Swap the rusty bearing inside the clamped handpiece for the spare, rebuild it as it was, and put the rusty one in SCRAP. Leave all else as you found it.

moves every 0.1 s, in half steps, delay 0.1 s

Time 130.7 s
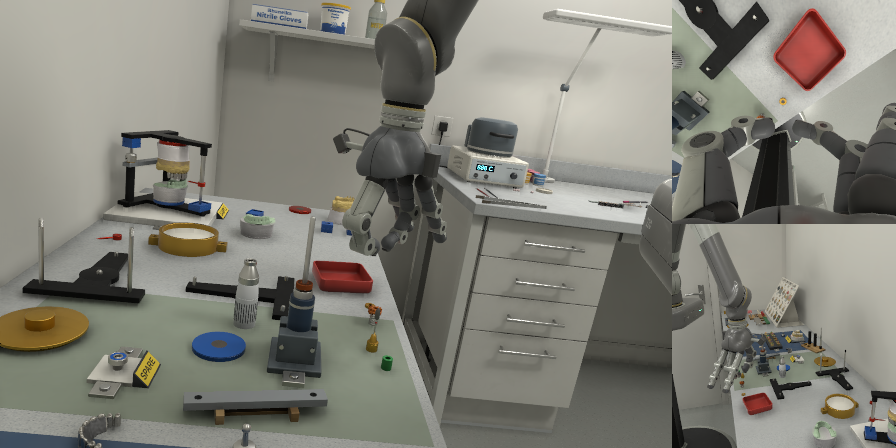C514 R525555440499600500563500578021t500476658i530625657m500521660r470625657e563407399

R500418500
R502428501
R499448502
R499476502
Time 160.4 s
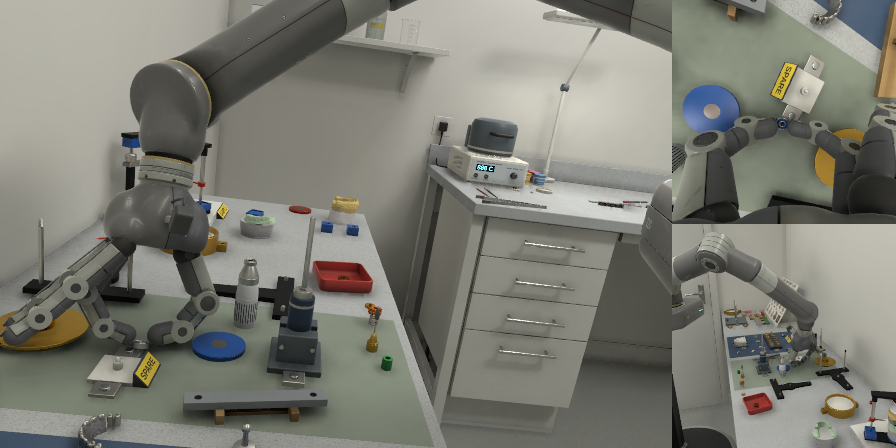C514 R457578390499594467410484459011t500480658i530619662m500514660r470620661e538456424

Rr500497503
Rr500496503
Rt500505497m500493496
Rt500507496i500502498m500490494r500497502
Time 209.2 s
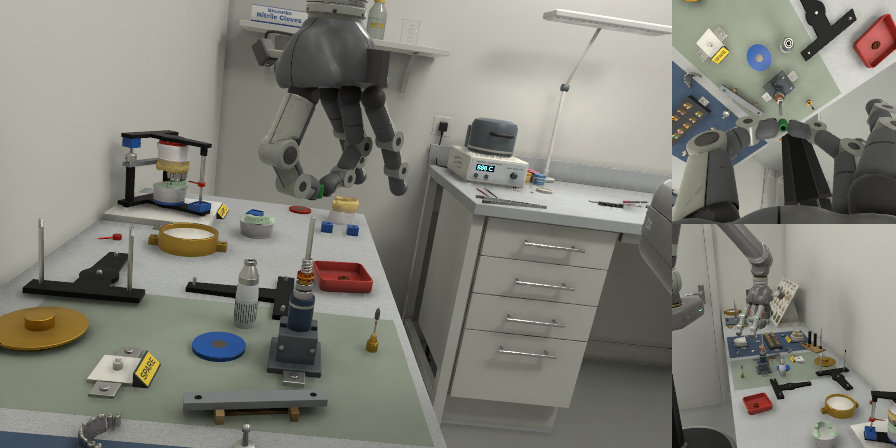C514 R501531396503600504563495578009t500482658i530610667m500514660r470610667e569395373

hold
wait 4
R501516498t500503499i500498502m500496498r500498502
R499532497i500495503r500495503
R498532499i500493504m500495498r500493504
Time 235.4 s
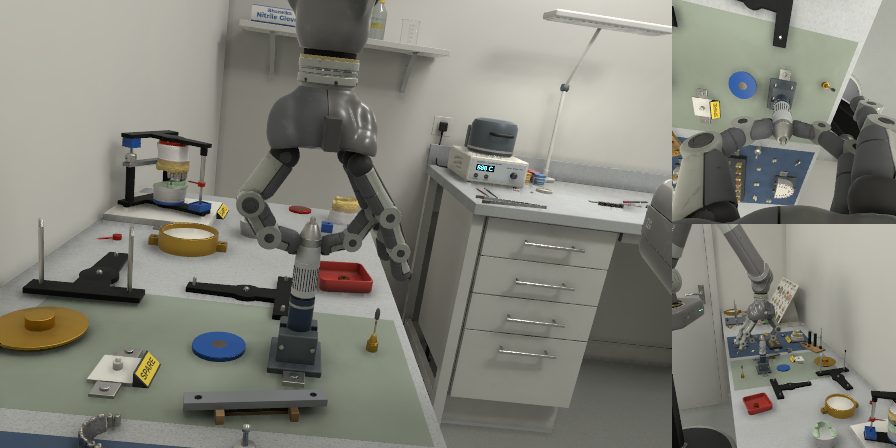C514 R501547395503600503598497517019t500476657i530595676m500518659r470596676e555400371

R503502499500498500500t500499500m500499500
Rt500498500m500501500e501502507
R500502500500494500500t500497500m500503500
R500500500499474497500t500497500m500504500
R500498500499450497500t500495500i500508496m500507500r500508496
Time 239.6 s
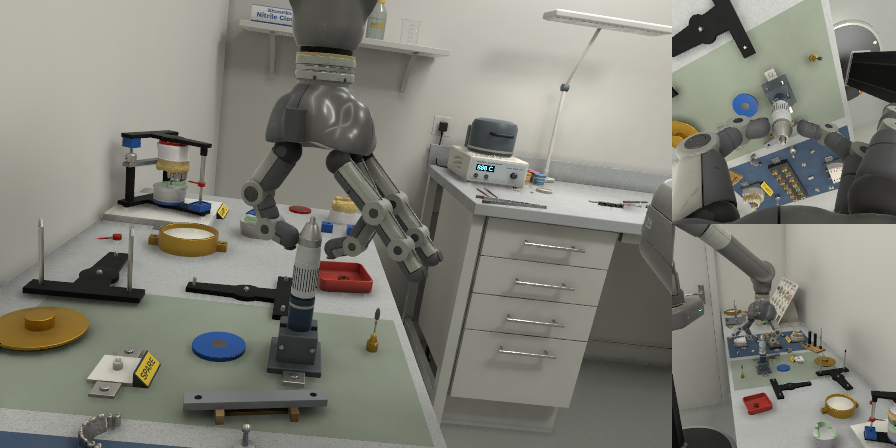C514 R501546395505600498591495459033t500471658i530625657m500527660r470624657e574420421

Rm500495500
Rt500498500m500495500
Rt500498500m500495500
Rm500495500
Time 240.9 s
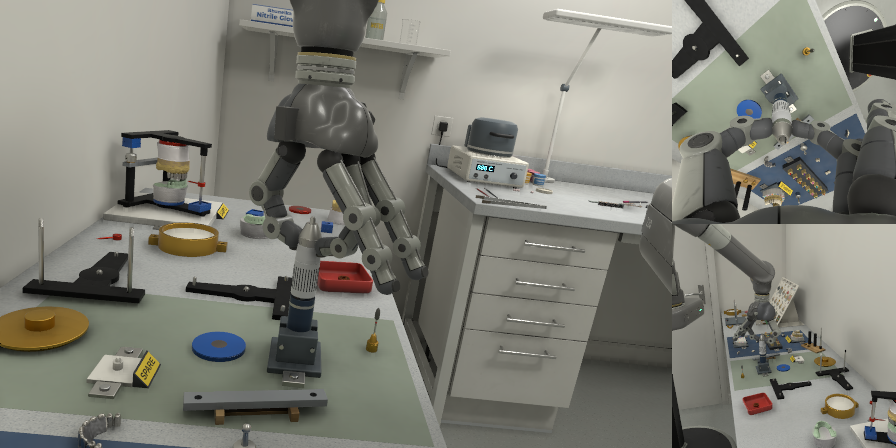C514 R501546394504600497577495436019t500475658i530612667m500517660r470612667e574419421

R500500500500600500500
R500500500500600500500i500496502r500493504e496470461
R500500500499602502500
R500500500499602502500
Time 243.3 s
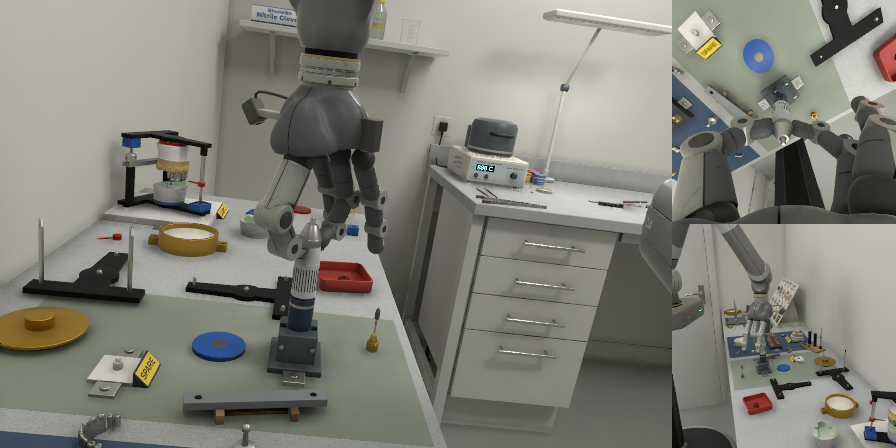C514 R501547395503600504563495577019t500476658i530596676m500518660r470595676e557400375

R501500498500588500500
R500500500500564500500
R500500500500536500500
hold
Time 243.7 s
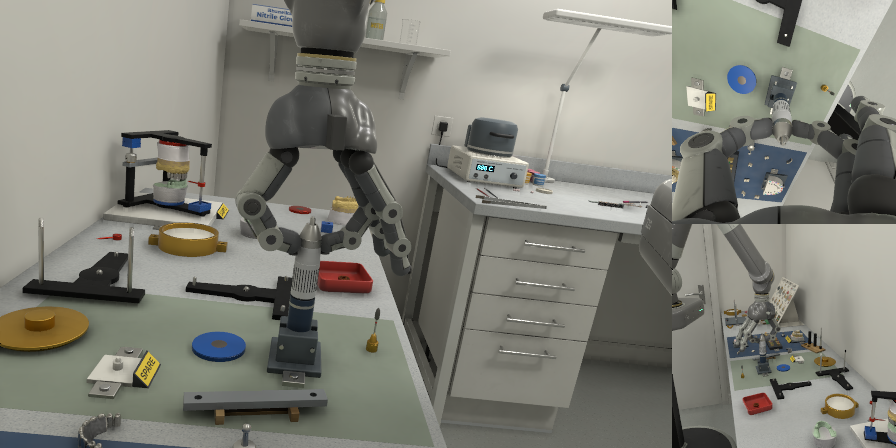C514 R501547395505600501597495522019t500476658i530596676m500517660r470595676e555400373

R500500500500502500500
hold
hold
R500500500501498498500t500507496m500489495
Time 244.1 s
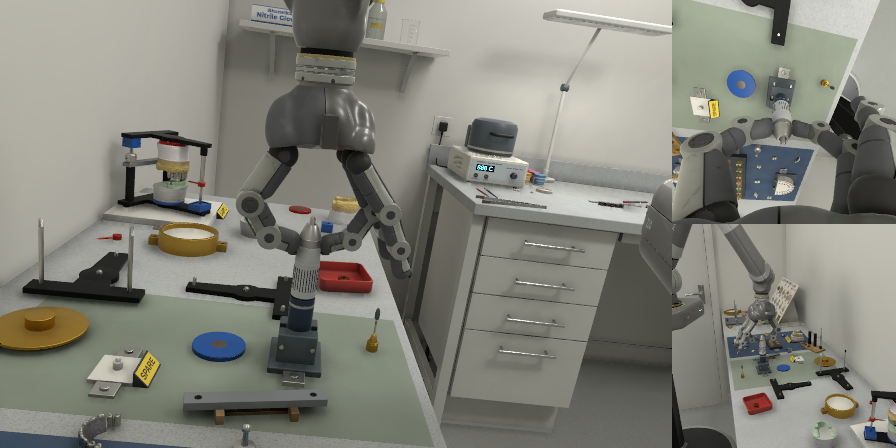C514 R501547395505600501599495516019t500476658i530596676m500517660r470595676e555400373

Rt500501499m500498499
R500500500500498500500t500499500m500501500
R500500500500492500500t500497500m500502500
R500500500500474500500t500496500m500503500
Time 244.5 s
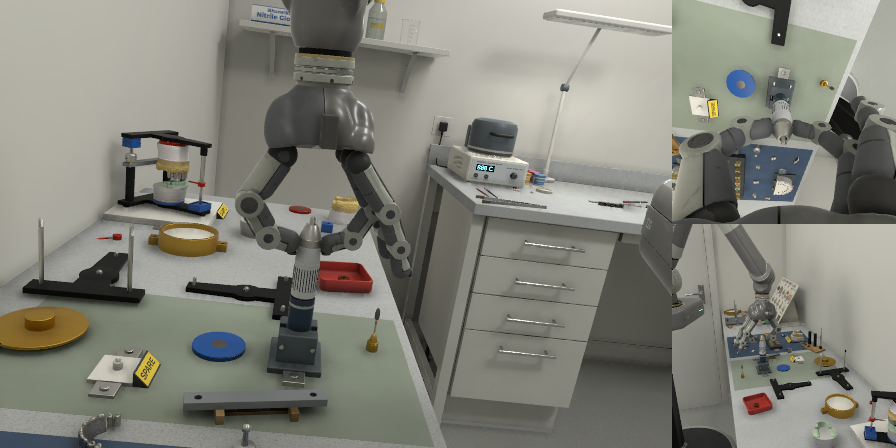C514 R501546395505600501598495517021t500475658i530596676m500519660r470595676e555400373

R500500500500450500500t500494500i500505497m500507500r500506497
R501500503500420500500t500496500i500516491m500507499r500516491
R501500503500398500500t500499500i500517490r500520489
R499500502500388500500t500501500i500516490m500502500r500520488e516498525
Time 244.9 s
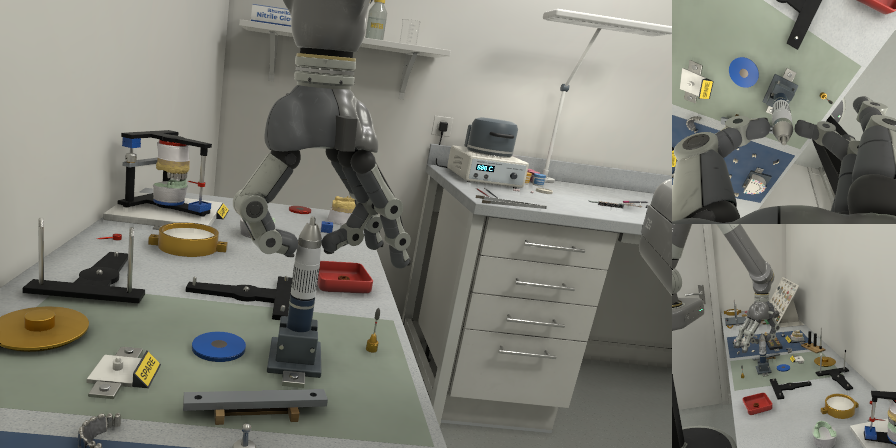C514 R501547395505600503585494553032t500470658i530601673m500525660r470600674e556400374

R497500501500386500500i500513491r500515489
R499500502500390500500i500510492
R498500499498392499500i500508494
R498500499498394499500r500505496
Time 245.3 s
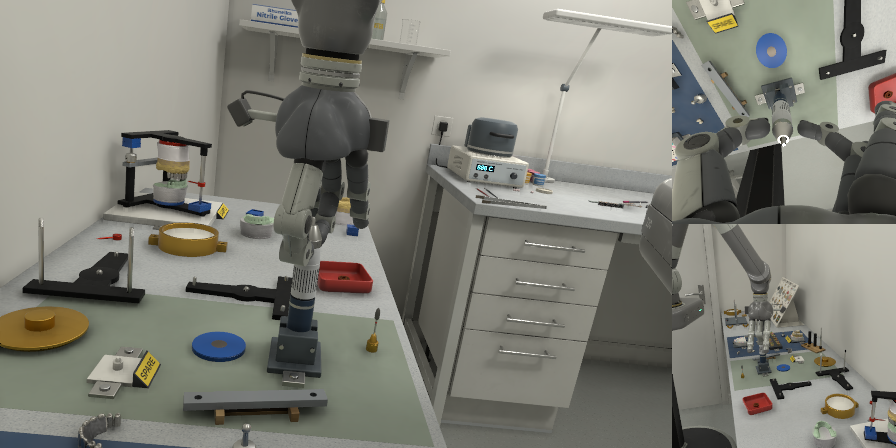C514 R500547396501600506516494599033t500471657i530620661m500527660r470620661e559400379

R497500501500396500500
R500500500500396500500e521504532
R501500498500398500500
R500500500500398500500i500501499
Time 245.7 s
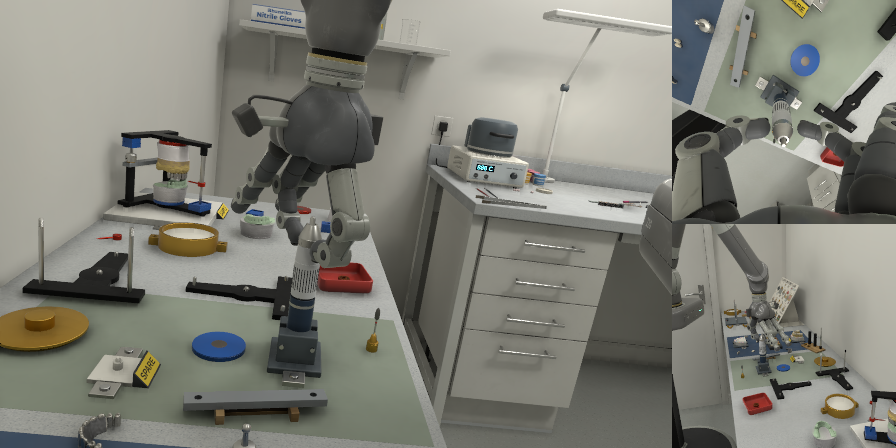C514 R500547395497600505439494579033t500471657i530624658m500527660r470624658e563400384

R498500499498398499500
R498500499498398499500
R500500500500398500500e520514547
R501500498500398500500
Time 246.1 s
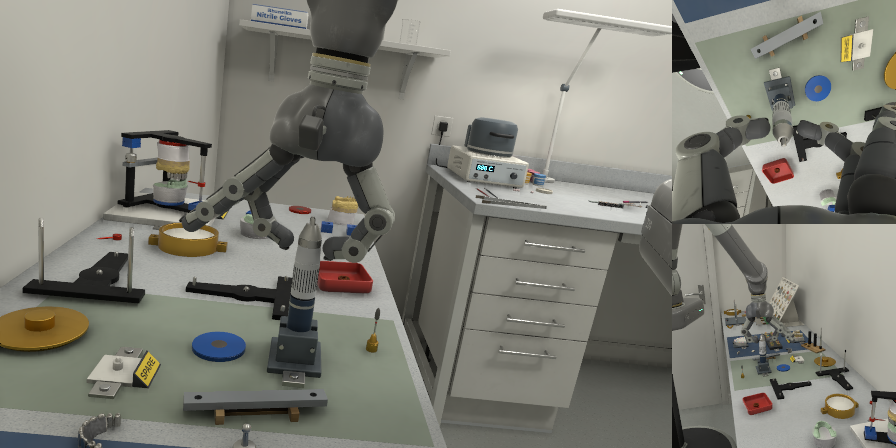C514 R500547395495600501401495512033t500471657i530623658m500527660r470625657e567402392

R501500498500396500500
R501500498498396499500i500502498
R501500498498398499500e518530555
R500500500500398500500
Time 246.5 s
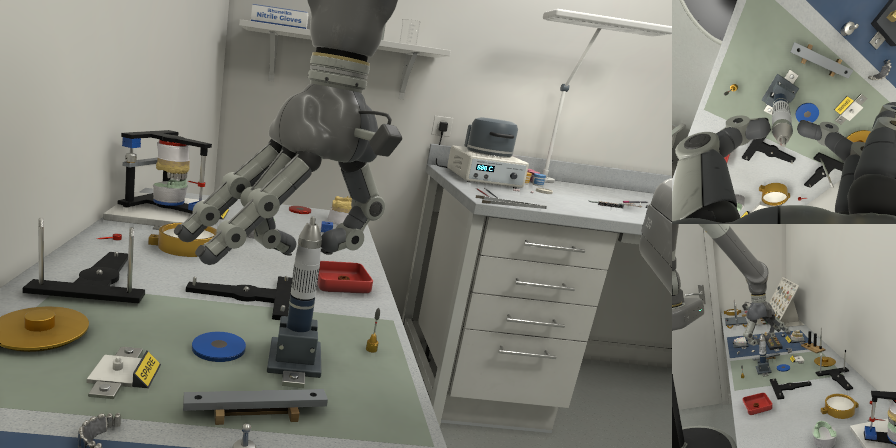C514 R500547394496600497422495438033t500471657i530623658m500527660r470625657e571406402

R502500501500398500500
R501500498500396500500e507528541
R501500498500396500500
R502502501500398500500
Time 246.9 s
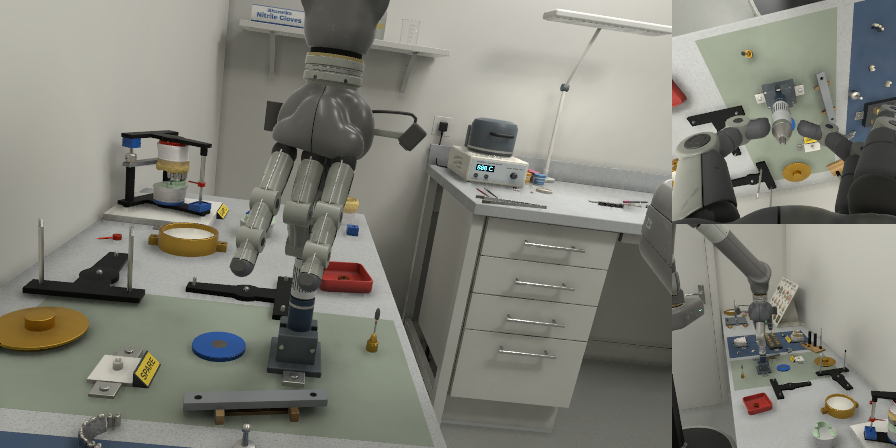C514 R500546394500600495489495401033t500471657i530623659m500527660r470625657e574412413

R502502501500398500500
R500500500500398500500e501524523
R500500500500402500500e503528529
R502500501500418500500e503524524
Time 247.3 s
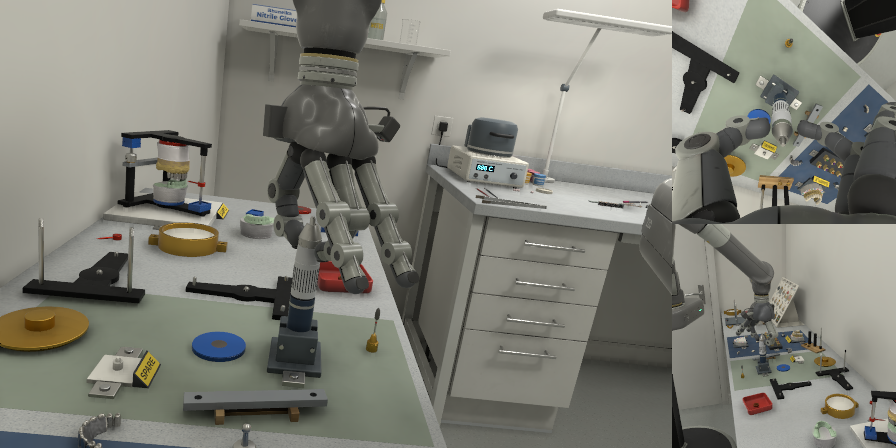C514 R501547394503600496563495423033t500471657i530623659m500527660r470625657e574418419

R502500501500440500500
R500500500502470501500
hold
hold
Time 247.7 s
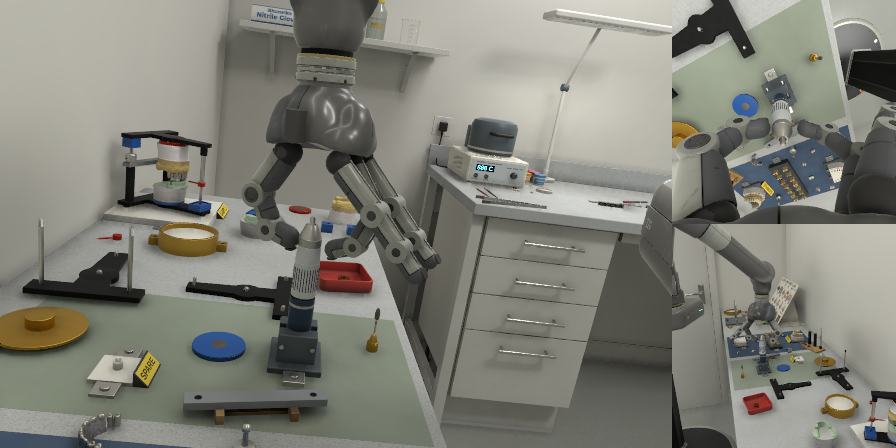C514 R501547395505600498591495459033t500471657i530623659m500527660r470625657e574421422

hold
hold
Rt500505500i500502498m500495500
hold
Rm500495500
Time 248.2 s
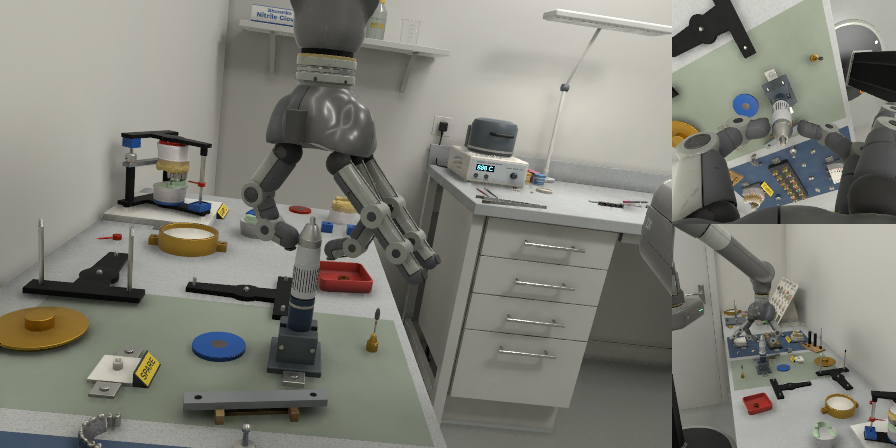C514 R501547395504600498591495459031t500472657i530623659m500526660r470625657e574421422

Rt500498500m500495500
Rm500495500
Rm500495500
Rt500501500m500499500
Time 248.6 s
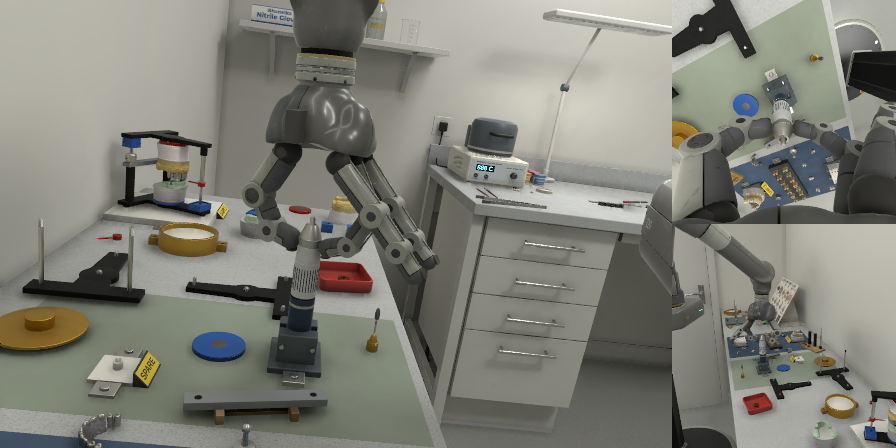C514 R501547395505600498591495459024t500473658i530622659m500519660r470625657e574421422

Rt500505498i500501499m500493496r500497502
Rt500510496i500497502m500487492r500494505
Rt500512495i500493505m500482490r500493506
R500498500500504500500i500492506r500492506
R500498500498524499500t500512495i500495504m500482491r500492506
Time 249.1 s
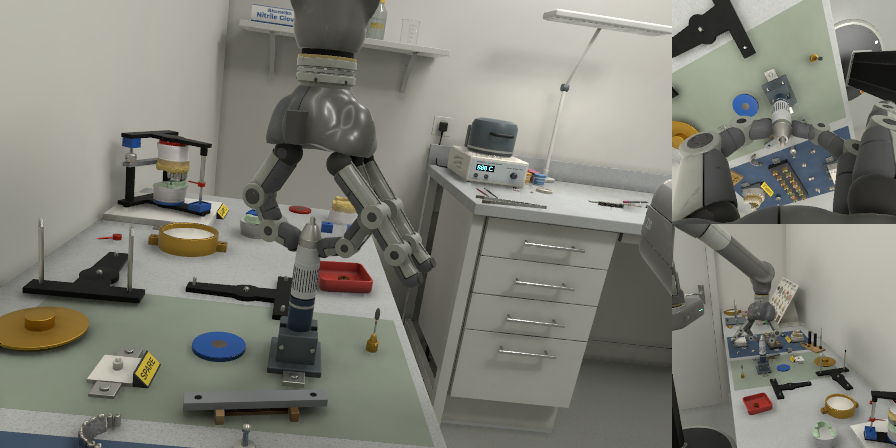C514 R501547395504600498591495459019t500475657i530616665m500517659r470620661e574421422

R498500499498548499500i500498501r500492506
R498500499500574500500r500492505e499492493
R499500497500594500500i500499500r500492505
R499500497500600500500i500495503r500492505e496474470
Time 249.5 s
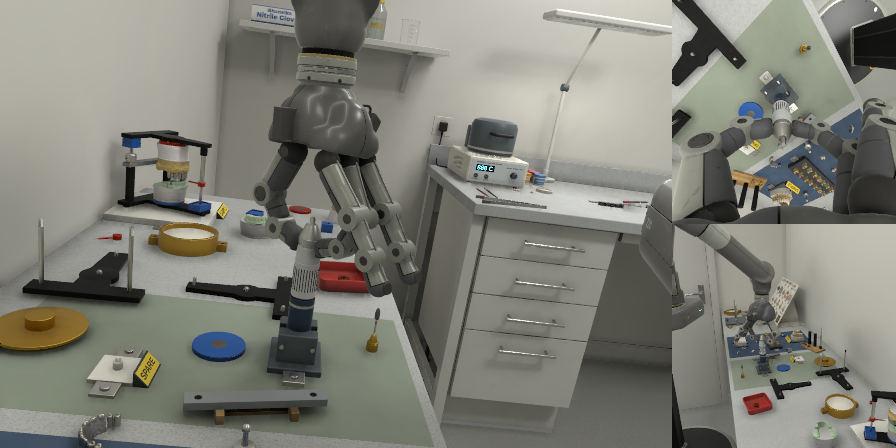C514 R501547395503600496571495430019t500475657i530608670m500517660r470610668e575419421

R500500500498600499500i500493504r500492505e492464457
R500500500498602499500i500493504r500492504
R500500500500602500500
R500500500500600500500i500496502
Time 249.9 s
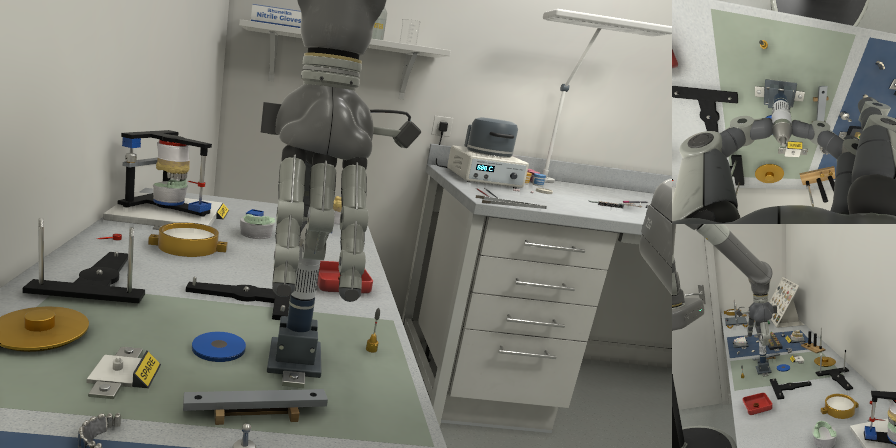C514 R500547394500600495502495400019t500475657i530602673m500517660r470600674e573413413

R500500500500600500500r500497501e492480468
R500500500498602499500
R500500500498600499500i500498501
R500500500500600500500
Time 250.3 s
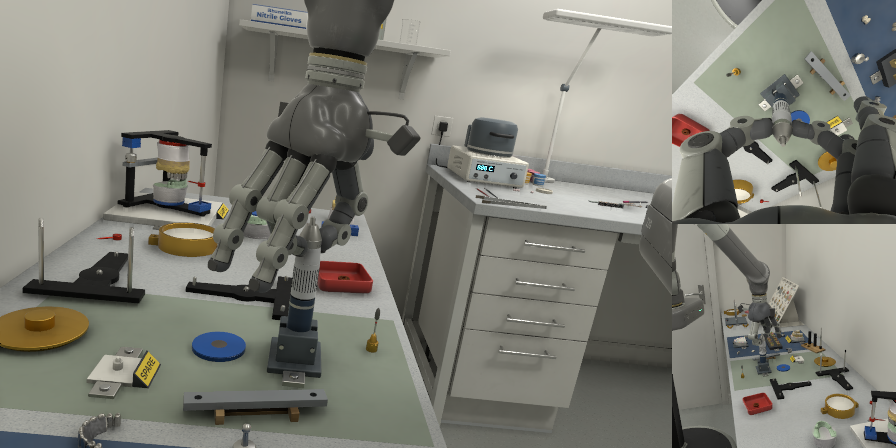C514 R500547394497600496432495427019t500476658i530599675m500518660r470596676e571407405

R500500500502602501500
R502500501500602500500
R502500501499600502500
R502500501500600500500e486488463
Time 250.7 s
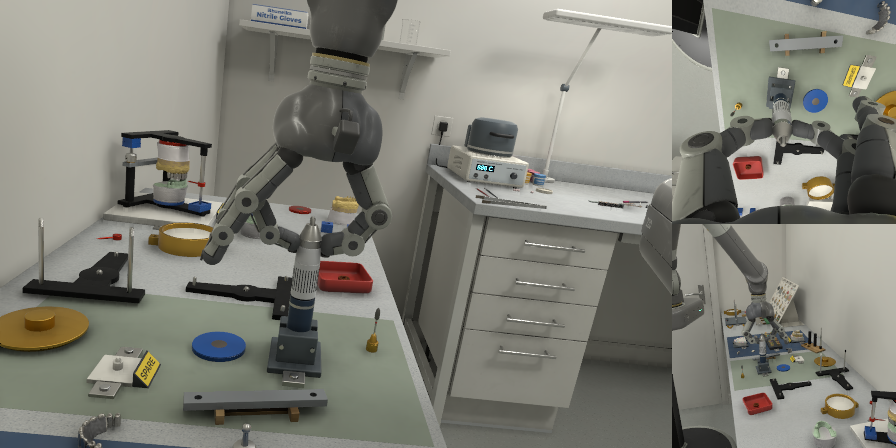C514 R500547395495600499401495487019t500476658i530598675m500518660r470595676e568403395

R502500501500600500500
R502500501500600500500
R503500499502604501500
R503500499502606501500
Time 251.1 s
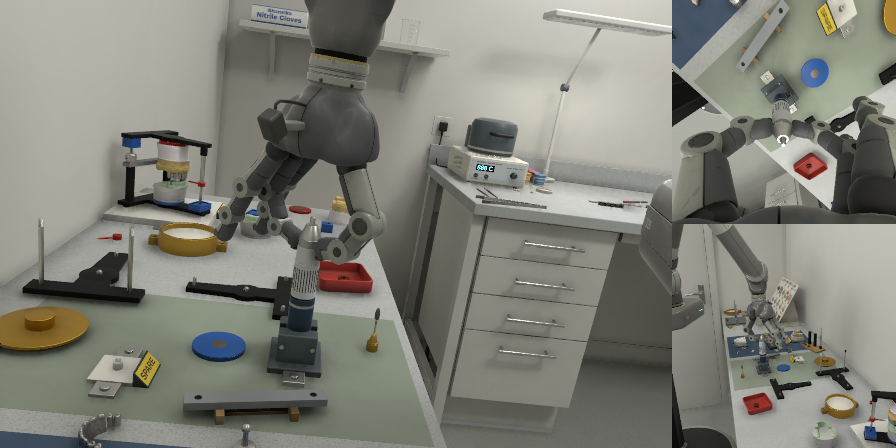C514 R500547395496600503426495567019t500476658i530598675m500518660r470595676e564401387

R503500499500606500500e483498477
R503502499500606500500
R503502499500606500500
R503500499500606500500
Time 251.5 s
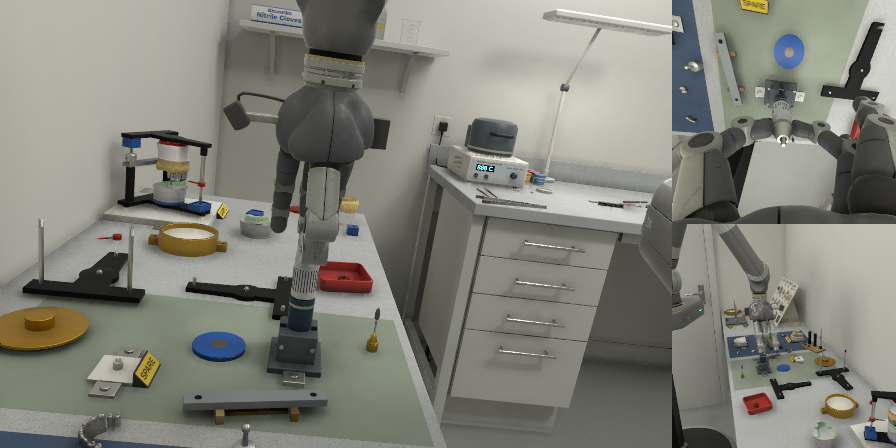C514 R500547396500600505498495600019t500476658i530598675m500518660r470595676e560400380

R501500498501604498500
R501502498501604498500e486504483
R501502498500606500500
R501500498500598500500
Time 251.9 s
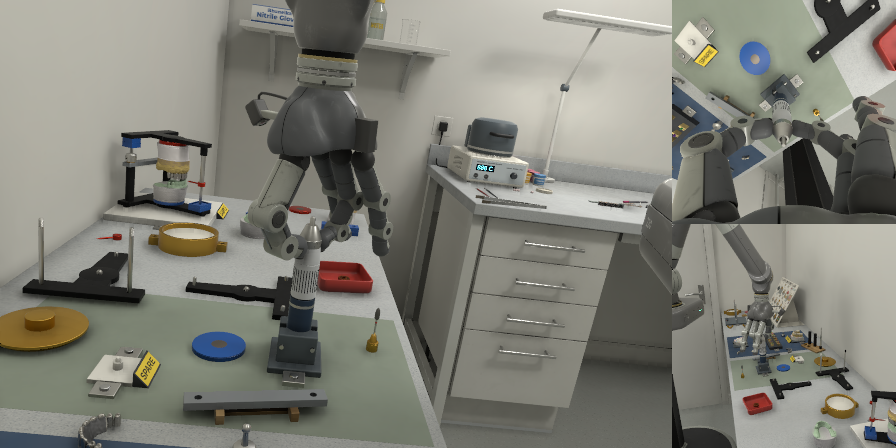C514 R501547395503600504563495578019t500476658i530598675m500518660r470595676e557400376

R501500498501576498500
R501502498501550498500
R501502498500524500500
hold
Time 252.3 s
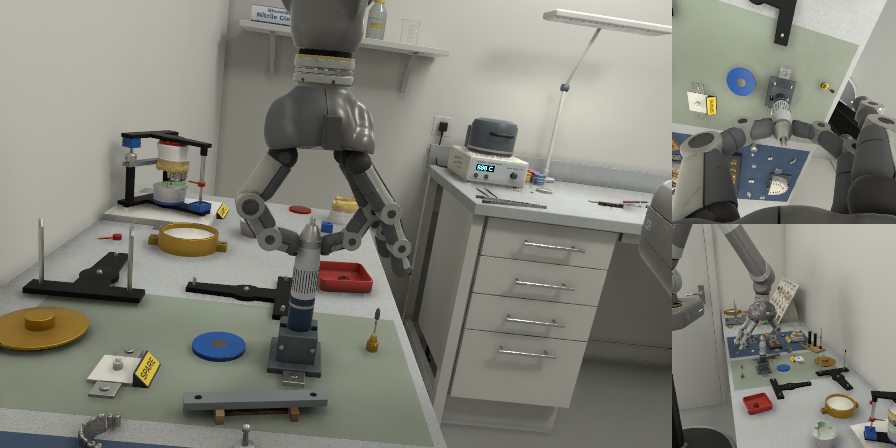C514 R501547395505600501598495519019t500476657i530598675m500518660r470595676e555401373

hold
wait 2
Rt500507497i500499500m500488495
R500500500500496500500t500501499i500499500m500498499
Rt500499500i500501500m500501500
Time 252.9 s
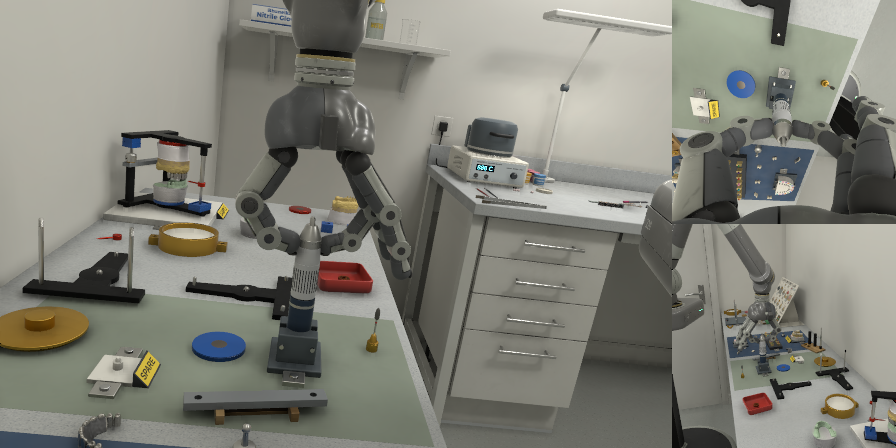C514 R501547395505600501599495516019t500476658i530597676m500518660r470595676e555400373

R500502500501494498500t500497500i500501500m500502500
R500502500501474498500t500496500m500503500
R500500500500452500500t500494501i500504497m500507500r500505497
R500498500499424502500t500496500i500514491m500508499r500516491e512496516
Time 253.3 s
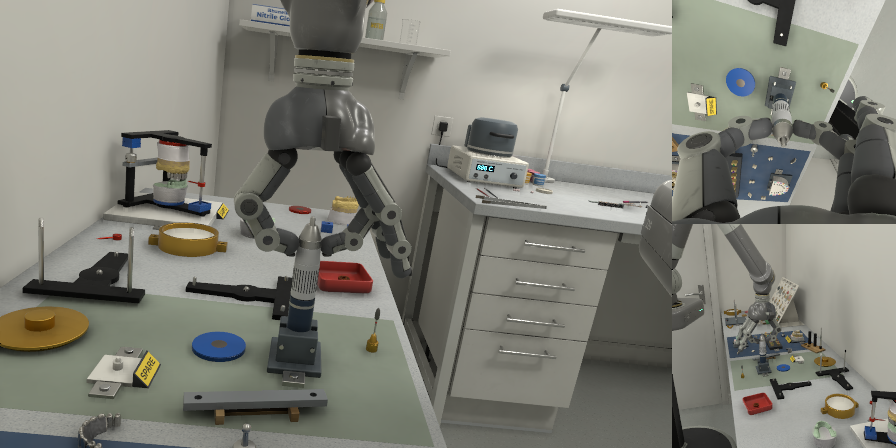C514 R501547395506600501597494525024t500473658i530598675m500520660r470595676e555401373

R499498502500402500500t500499500i500516490m500505500r500517491
R498500504500394500500t500501500i500518488r500521487
R497500501500394500500i500513491r500515489
R500498500500394500500i500510492r500510492e519498524
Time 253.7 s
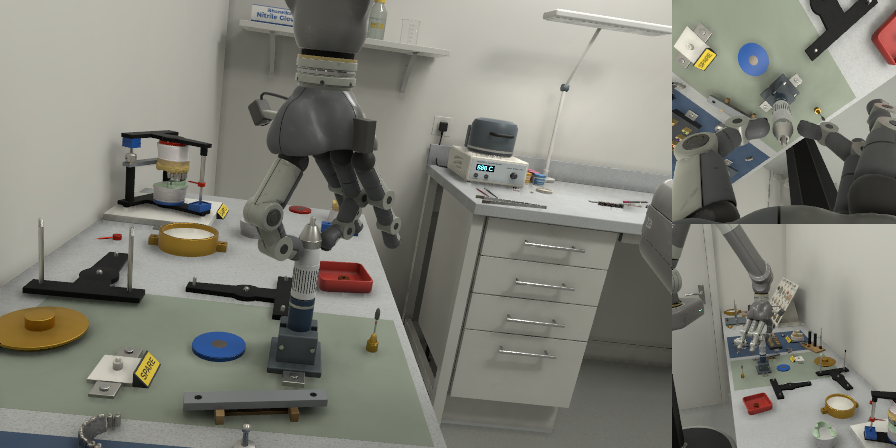C514 R500547395503600504558495581034t500470658i530614666m500527660r470614666e557400376

R500500500500392500500r500504496
R499500502500394500500i500502498r500505496
R498500499500394500500i500504496
R498500499500394500500
